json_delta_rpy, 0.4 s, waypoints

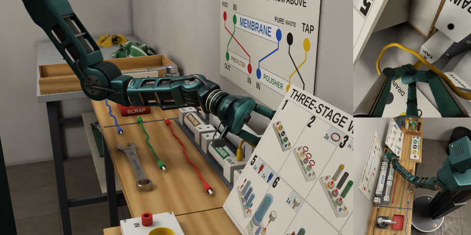R 477 -553 121, 62 -63 -47, 51 78 -36, 7, tips 0 -7 153, -13 -8 128, -12 7 153. Base. Camera -184 -1300 538, 44 83 -34, 88 -48 -3

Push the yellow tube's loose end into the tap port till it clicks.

{"arm": {"position": {"x": 1.5, "y": 1.9, "z": 5.9}, "rotation": {"roll": 0.0, "pitch": -0.1, "yaw": 0.0}, "thumb": {"thumb_x": 0.0, "thumb_y": 23.1, "thumb_z": -14.6}, "index": {"index_x": 1.1, "index_y": 0.4, "index_z": 0.9}, "middle": {"middle_x": 16.0, "middle_y": -9.0, "middle_z": -11.0}}}
